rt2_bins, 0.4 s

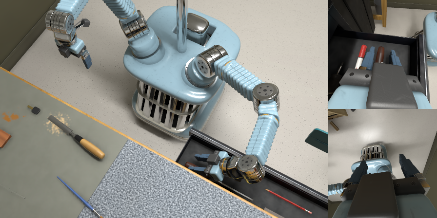R 425 -202 902, 0 0 -100, 0 -100 0, 94. L 535 370 783, 15 -79 -60, -98 -5 -19, 44. Camera 888 503 2079, -34 -24 -91, -50 86 -4

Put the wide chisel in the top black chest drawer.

0 128 128 128 128 128 128 0 120 87 187 128 127 155 7
